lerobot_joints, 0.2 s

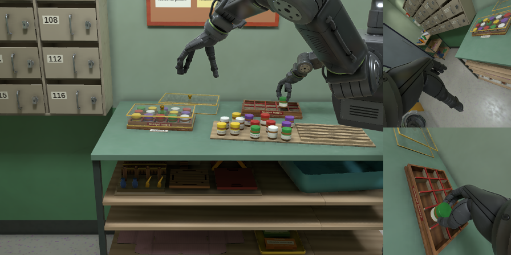R joints 56 90 -78 95 56 -42 55, 459 -563 86, 0 0 -100, 86 -52 0, 31, tips 12 17 104, 21 60 105, 5 61 105, -8 35 47, -18 35 43. L joints -15 129 30 124 95 -55 59, 462 235 349, 0 0 -100, -100 0 0, 81, tips 13 10 103, 18 -89 104, 3 -90 105, -11 -90 102, -24 -88 86. Torso joints 739. Base. Camera -62 1192 581, 47 -82 -34, -87 -50 1
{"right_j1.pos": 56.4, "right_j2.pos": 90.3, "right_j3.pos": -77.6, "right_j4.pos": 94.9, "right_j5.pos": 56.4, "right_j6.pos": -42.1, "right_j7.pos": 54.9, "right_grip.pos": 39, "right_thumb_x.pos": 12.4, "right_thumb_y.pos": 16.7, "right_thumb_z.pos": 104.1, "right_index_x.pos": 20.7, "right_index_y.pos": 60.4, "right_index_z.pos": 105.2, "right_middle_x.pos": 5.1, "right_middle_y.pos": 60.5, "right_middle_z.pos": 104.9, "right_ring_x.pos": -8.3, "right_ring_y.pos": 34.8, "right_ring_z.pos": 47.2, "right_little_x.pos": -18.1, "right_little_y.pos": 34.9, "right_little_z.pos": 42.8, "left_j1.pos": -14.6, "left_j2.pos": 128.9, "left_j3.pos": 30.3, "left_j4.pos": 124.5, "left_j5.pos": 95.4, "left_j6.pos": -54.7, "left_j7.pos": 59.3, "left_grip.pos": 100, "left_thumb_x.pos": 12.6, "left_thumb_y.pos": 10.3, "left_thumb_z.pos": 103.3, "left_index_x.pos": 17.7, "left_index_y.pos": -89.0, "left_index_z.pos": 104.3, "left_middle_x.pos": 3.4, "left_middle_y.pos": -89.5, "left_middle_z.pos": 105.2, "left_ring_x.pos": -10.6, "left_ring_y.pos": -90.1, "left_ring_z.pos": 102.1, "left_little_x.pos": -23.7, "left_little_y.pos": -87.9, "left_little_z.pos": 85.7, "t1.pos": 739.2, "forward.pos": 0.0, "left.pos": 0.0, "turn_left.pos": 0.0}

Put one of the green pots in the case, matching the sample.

{"right_j1.pos": 56.1, "right_j2.pos": 90.3, "right_j3.pos": -77.9, "right_j4.pos": 94.9, "right_j5.pos": 55.9, "right_j6.pos": -41.7, "right_j7.pos": 55.4, "right_grip.pos": 20, "right_thumb_x.pos": 13.5, "right_thumb_y.pos": 29.8, "right_thumb_z.pos": 101.3, "right_index_x.pos": 19.7, "right_index_y.pos": 53.1, "right_index_z.pos": 103.6, "right_middle_x.pos": 5.0, "right_middle_y.pos": 55.2, "right_middle_z.pos": 103.2, "right_ring_x.pos": -8.7, "right_ring_y.pos": 34.2, "right_ring_z.pos": 47.8, "right_little_x.pos": -17.8, "right_little_y.pos": 34.9, "right_little_z.pos": 42.7, "left_j1.pos": -14.6, "left_j2.pos": 128.9, "left_j3.pos": 30.3, "left_j4.pos": 124.5, "left_j5.pos": 95.4, "left_j6.pos": -54.7, "left_j7.pos": 59.2, "left_grip.pos": 100, "left_thumb_x.pos": 12.6, "left_thumb_y.pos": 10.3, "left_thumb_z.pos": 103.3, "left_index_x.pos": 17.8, "left_index_y.pos": -89.0, "left_index_z.pos": 104.3, "left_middle_x.pos": 3.4, "left_middle_y.pos": -89.5, "left_middle_z.pos": 105.2, "left_ring_x.pos": -10.6, "left_ring_y.pos": -90.1, "left_ring_z.pos": 102.1, "left_little_x.pos": -23.7, "left_little_y.pos": -87.9, "left_little_z.pos": 85.7, "t1.pos": 739.2, "forward.pos": 0.0, "left.pos": 0.0, "turn_left.pos": 0.0}
